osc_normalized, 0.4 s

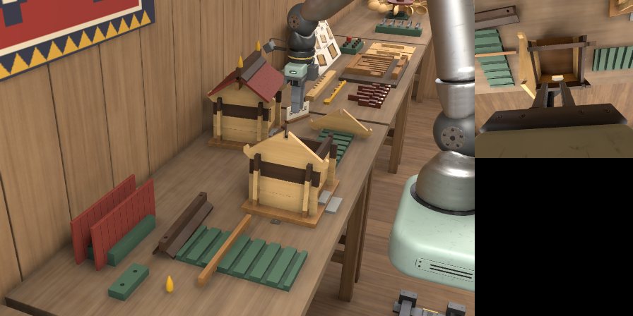R 438 -128 283, 0 0 -100, -1 -100 0, 24. Base. Camera 78 1155 787, 34 -83 -45, -92 -38 1

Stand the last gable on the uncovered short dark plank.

[-0.019, -0.657, -0.179, 0.000, 0.000, 0.000, 0.57, 0.000, 0.000, 0.000]
